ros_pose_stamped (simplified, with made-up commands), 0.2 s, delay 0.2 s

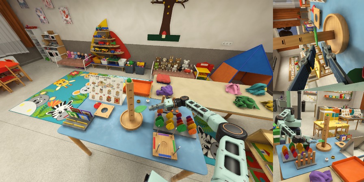R 498 339 162, -51 80 -31, 33 -16 -93, 20. Base. Camera -8 179 793, 65 40 -64, 52 -85 0
pose: {position: {x: 0.4982, y: 0.3386, z: 0.1622}, orientation: {x: -0.753, y: -0.299, z: 0.108, w: 0.576}}
gripper: {position: 0.0200}
base: {forward: 0.0000, left: 0.0000, turn_left: 0.000}

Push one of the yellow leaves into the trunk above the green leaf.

pose: {position: {x: 0.5036, y: 0.2977, z: 0.1726}, orientation: {x: -0.760, y: -0.423, z: 0.052, w: 0.491}}
gripper: {position: 0.0140}
